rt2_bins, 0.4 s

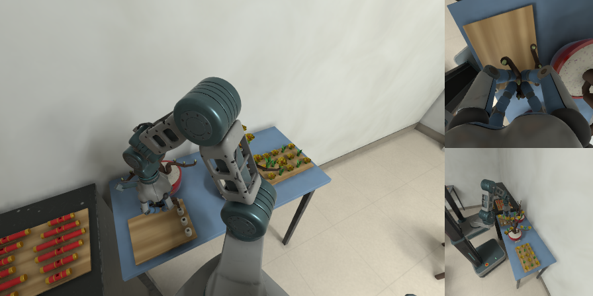R 442 -29 113, 0 0 -100, 22 -98 0, 16, tips 0 -17 156, 17 0 157, 0 18 156, -18 0 156. Base. Head -45 44. Camera -2 105 789, 51 -51 -69, -71 -71 0

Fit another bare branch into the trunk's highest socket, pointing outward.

0 151 133 193 127 128 104 253 128 128 128 128 128 128 128 128 128 128 128 128 128 128 128 128 128
